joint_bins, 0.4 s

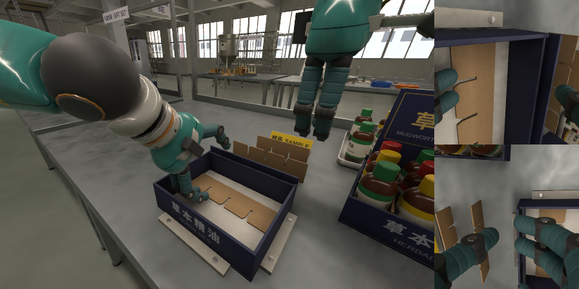R joints 100 51 -83 108 89 -85 -69, 444 -109 166, 15 -10 -98, -83 54 -18, 13, tips 0 -16 145, 12 14 146, -12 14 146. L joints 68 51 -76 118 -145 56 62, 480 47 56, 55 -37 -75, 63 -41 66, 90, tips 0 54 146, 12 -53 147, -12 -53 147. Torso joints 485. Base. Head 6 27. Camera 199 9 251, 89 9 -45, 10 -100 0

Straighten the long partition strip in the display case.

128 128 128 128 128 128 128 27 128 128 128 128 128 128 128 128 128 113 129 134 132 95 120 138 183 128 128 128 128 128 128 128 128 128 128 128 128 128 128 128
